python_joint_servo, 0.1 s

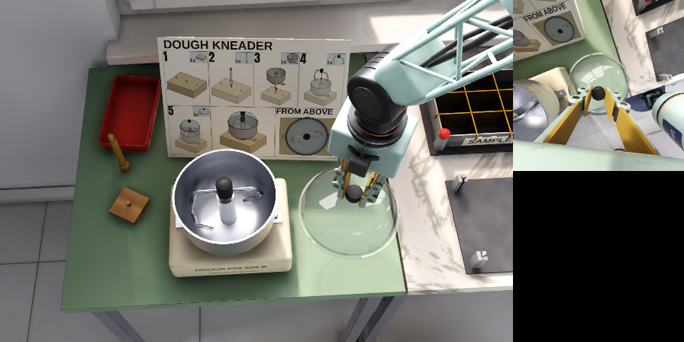R joints 49 23 130 0 27 -109, 392 -417 220, 0 -1 -100, -87 50 -1, 32. Torso joints 143. Base. Camera 594 63 1206, -1 -48 -88, -100 7 -2
arm.servo_j([0.855, 0.394, 2.264, -0.005, 0.475, -1.896])
arm.gripper.move(0.032)
torso.move(0.143)
base.move(0.000, 0.000, 0.000)

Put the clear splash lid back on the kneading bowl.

arm.servo_j([0.855, 0.320, 2.218, -0.003, 0.601, -1.898])
arm.gripper.move(0.000)
